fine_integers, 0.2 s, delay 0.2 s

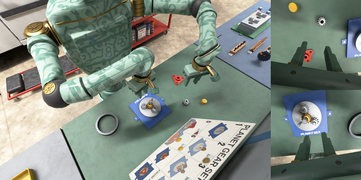R 443 17 178, 1 1 -100, 18 -98 -1, 27. L 510 268 143, -1 1 -100, -32 -95 -1, 42. Base. Camera 703 -162 690, -48 27 -84, 54 84 -4
44339,1698,17757,-31190,-2806,-161,2723,50996,26766,14305,-30939,5018,196,4159,0,0,0

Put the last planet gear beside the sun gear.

36927,-3819,23066,-31271,-2951,-25,2723,54492,24646,8742,-30272,7915,104,4159,-1,4,0
